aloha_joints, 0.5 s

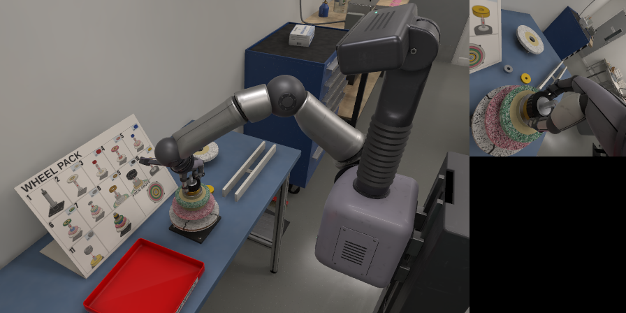R joints 137 -13 28 79 -43 -81 132, 510 -31 171, 0 -1 -100, 8 -100 1, 43, tips 13 10 105, 20 66 105, 5 66 105, -8 34 53. Torso joints 725. Base. Camera 49 566 806, 38 -71 -59, -88 -47 0
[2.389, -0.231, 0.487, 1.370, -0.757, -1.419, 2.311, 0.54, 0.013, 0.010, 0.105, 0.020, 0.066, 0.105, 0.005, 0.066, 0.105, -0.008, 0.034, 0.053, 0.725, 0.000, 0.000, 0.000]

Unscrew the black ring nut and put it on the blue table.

[2.481, -0.186, 0.516, 1.552, -0.894, -1.214, 2.156, 0.34, 0.017, 0.054, 0.088, 0.018, 0.041, 0.098, 0.004, 0.043, 0.097, -0.008, 0.034, 0.050, 0.725, 0.000, 0.000, 0.000]
